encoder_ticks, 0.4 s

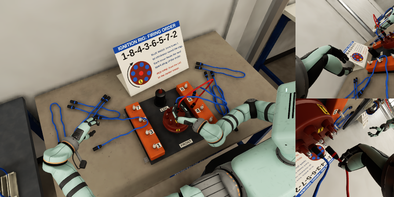R joints 55 8 -72 113 -3 -102 12, 430 111 208, 96 -27 -2, 27 96 -5, 4, tips 15 32 104, 20 49 106, 5 48 105. L joints 13 79 7 72 -59 84 83, 471 487 257, 36 -48 -80, -51 61 -60, 22, tips 12 -22 104, 20 -56 105, 6 -57 105. Torso joints 259. Base. Camera 5 449 1052, 52 -23 -83, -44 -90 -3
2677,2134,1227,3339,2017,883,2185,4,15,32,104,20,49,106,5,48,105,2191,2949,2132,2868,1373,3007,2991,22,12,-22,104,20,-56,105,6,-57,105,259,0,0,2048

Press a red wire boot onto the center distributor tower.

2669,2139,1214,3333,2002,890,2195,0,15,48,98,18,40,102,5,40,101,2191,2949,2132,2867,1373,3007,2991,22,12,-22,104,20,-57,105,6,-57,105,259,0,0,2048
